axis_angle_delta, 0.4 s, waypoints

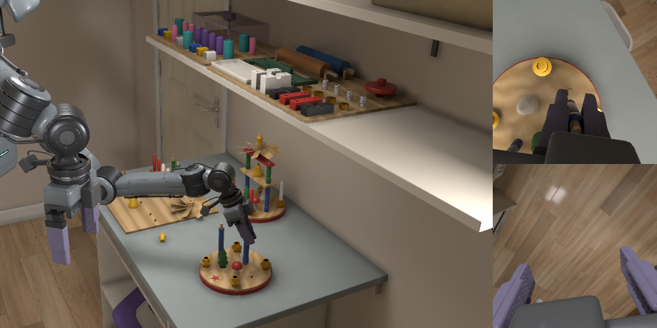R 540 -374 503, 0 0 -100, 0 -100 0, 94. L 721 269 160, 43 1 -90, 3 -100 0, 17. Base. Camera 1002 -1143 1043, -19 89 -41, 97 22 4

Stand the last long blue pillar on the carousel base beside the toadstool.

right position: 0.0 0.0 0.0
left position: 1.5 0.1 -2.6; gripper: 1.3
base: 0.0 0.0 0.0
